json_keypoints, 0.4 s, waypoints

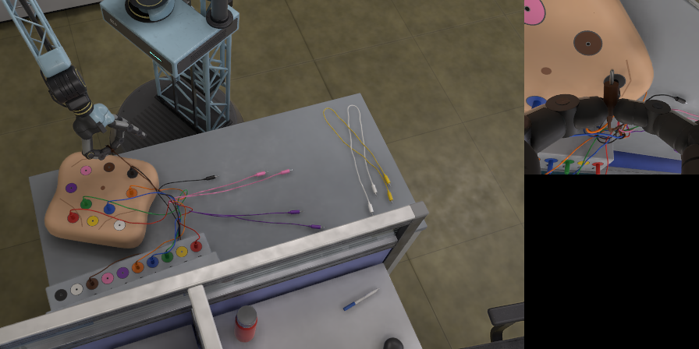R 484 276 172, -8 36 -93, -100 3 9, 4, tips 0 -16 157, 30 96 176, 0 12 160, -30 97 175. Base. Camera 952 1186 1811, -39 -28 -88, -67 74 6
{"arm": {"points": [492.9, 232.8, 284.0, 495.4, 275.7, 171.3, 471.7, 276.4, 173.6], "thumb": [0.0, -15.7, 156.8], "index": [30.3, 96.5, 175.7], "middle": [0.0, 11.5, 159.8], "ring": [-30.3, 96.8, 175.3]}, "base": [0.0, 0.0, 0.000]}

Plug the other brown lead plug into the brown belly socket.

{"arm": {"points": [519.6, 206.8, 255.2, 514.2, 276.0, 156.8, 494.4, 274.0, 158.5], "thumb": [0.0, -5.1, 151.5], "index": [30.3, 96.4, 175.7], "middle": [0.0, -4.6, 150.4], "ring": [-30.3, 96.7, 175.9]}}
